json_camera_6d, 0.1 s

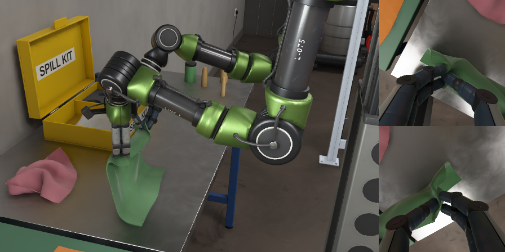R -122 -9 1262, -4 90 43, 72 -27 64, 0, tips 0 -13 146, 12 4 146, -12 3 147. L -169 63 1110, -3 90 43, -25 -43 87, 0, tips 0 11 144, 12 -2 146, -12 -1 145. Base. Camera 713, 4 -90 -43
{"right": {"position": [-0.122, -0.009, 1.262], "rotation": [-0.692, -0.333, 0.640, 0.721, -0.270, 0.639], "gripper": 0.000, "thumb": [0.000, -0.013, 0.146], "index": [0.012, 0.004, 0.146], "middle": [-0.012, 0.003, 0.147]}, "left": {"position": [-0.169, 0.063, 1.110], "rotation": [-0.968, 0.078, -0.237, -0.247, -0.427, 0.870], "gripper": 0.000, "thumb": [0.000, 0.011, 0.144], "index": [0.012, -0.002, 0.146], "middle": [-0.012, -0.001, 0.145]}, "base": [0.000, 0.000, 0.000]}

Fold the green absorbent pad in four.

{"right": {"position": [-0.144, 0.008, 1.277], "rotation": [-0.691, -0.337, 0.639, 0.721, -0.267, 0.639], "gripper": 0.000, "thumb": [0.000, 0.013, 0.131], "index": [0.012, -0.015, 0.136], "middle": [-0.012, -0.019, 0.135]}, "left": {"position": [-0.191, 0.079, 1.124], "rotation": [-0.968, 0.074, -0.239, -0.248, -0.428, 0.869], "gripper": 0.000, "thumb": [0.000, -0.012, 0.132], "index": [0.012, 0.015, 0.136], "middle": [-0.012, 0.015, 0.136]}, "base": [0.000, 0.000, 0.000]}
